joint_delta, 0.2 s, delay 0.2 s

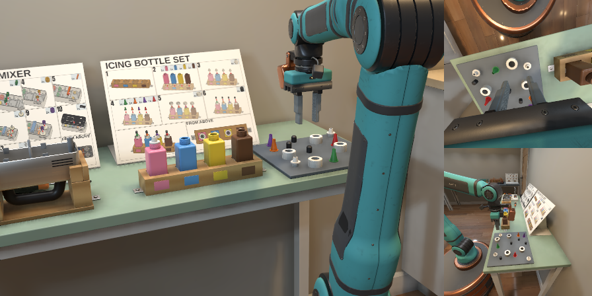R joints 38 -20 121 1 80 -15, 364 -234 135, 0 1 -100, 39 92 1, 36. Camera -494 848 506, 70 -64 -31, -68 -73 -4

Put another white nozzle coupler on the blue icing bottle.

R663543508492448338500
